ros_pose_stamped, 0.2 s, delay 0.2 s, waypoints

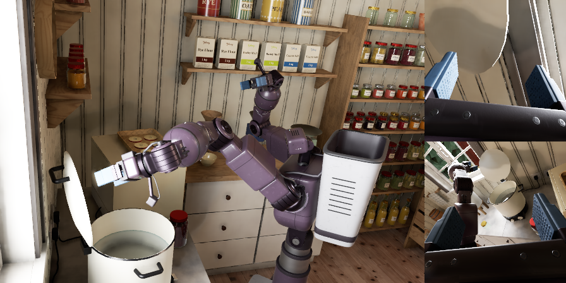R 414 -98 1597, 35 93 -7, 85 -35 -40, 94. L 450 821 1471, 78 41 -47, -19 88 44, 94. Camera -197 1573 1999, 39 -84 -37, -88 -46 11
right_pose: {position: {x: 0.4141, y: -0.0984, z: 1.5970}, orientation: {x: -0.674, y: -0.283, z: -0.469, w: 0.495}}
right_gripper: {position: 0.0940}
left_pose: {position: {x: 0.4503, y: 0.8212, z: 1.4712}, orientation: {x: 0.018, y: 0.857, z: 0.248, w: 0.451}}
left_gripper: {position: 0.0940}

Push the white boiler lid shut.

right_pose: {position: {x: 0.4143, y: -0.0983, z: 1.5968}, orientation: {x: -0.674, y: -0.283, z: -0.469, w: 0.495}}
left_pose: {position: {x: 0.4900, y: 0.8385, z: 1.4380}, orientation: {x: 0.025, y: 0.858, z: 0.252, w: 0.448}}
